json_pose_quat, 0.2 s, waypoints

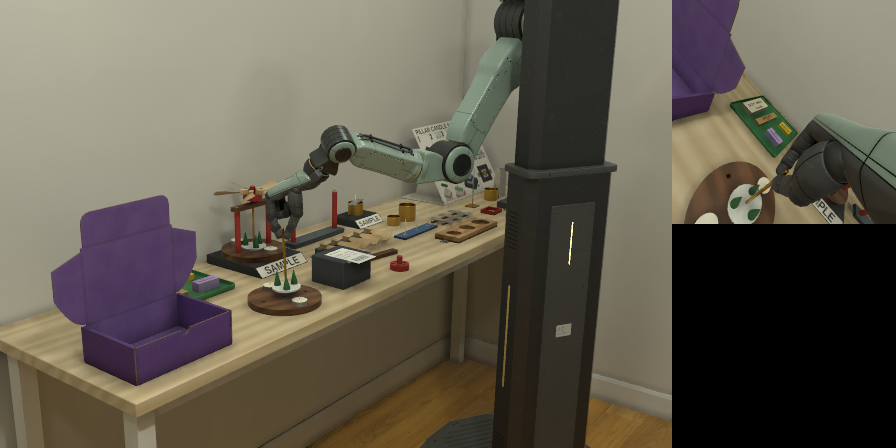R 71 659 179, 4 3 -100, 70 72 5, 0, tips 20 47 148, 22 67 150, 8 54 76, -14 52 67. Base. Camera -1748 1265 735, 89 -36 -27, -38 -93 0
{"arm": {"position": [0.071, 0.659, 0.179], "rotation": [0.013, 0.377, 0.926, 0.023], "gripper": 0.000, "thumb": [0.020, 0.047, 0.148], "index": [0.022, 0.067, 0.150], "middle": [0.008, 0.054, 0.076], "ring": [-0.014, 0.052, 0.067]}, "base": [0.000, 0.000, 0.000]}

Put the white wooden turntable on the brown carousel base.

{"arm": {"position": [0.070, 0.659, 0.179], "thumb": [0.021, 0.055, 0.145], "index": [0.024, 0.059, 0.147]}}
